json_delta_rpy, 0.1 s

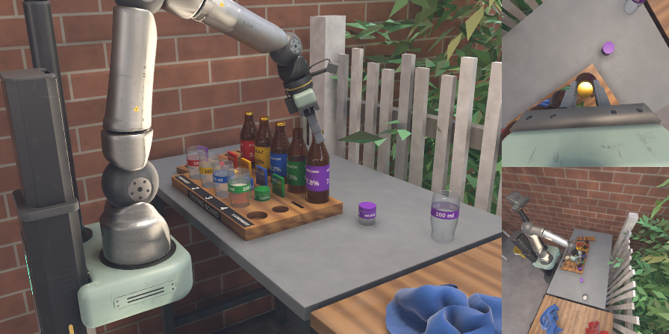R 501 -35 197, 30 -17 -94, -50 -87 0, 30. Base. Camera -235 -1000 522, 47 83 -32, 86 -50 -3

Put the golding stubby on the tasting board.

{"arm": {"position": {"x": 0.1, "y": -0.7, "z": -2.1}, "grip": 0.18}}
